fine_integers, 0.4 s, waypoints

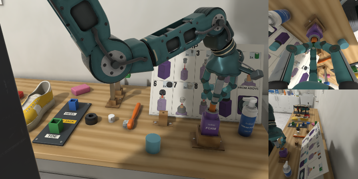R 381 -370 167, 12 5 -99, -38 93 0, 7, tips 0 -11 152, 11 6 152, -10 6 152. Base. Camera -249 -270 482, 88 21 -44, 23 -97 -1
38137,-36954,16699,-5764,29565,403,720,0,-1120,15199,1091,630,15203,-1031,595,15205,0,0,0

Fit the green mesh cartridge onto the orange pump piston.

38124,-36858,16247,545,30110,-58,0,0,-333,14815,53,66,14625,-21,47,14638,7,0,-2
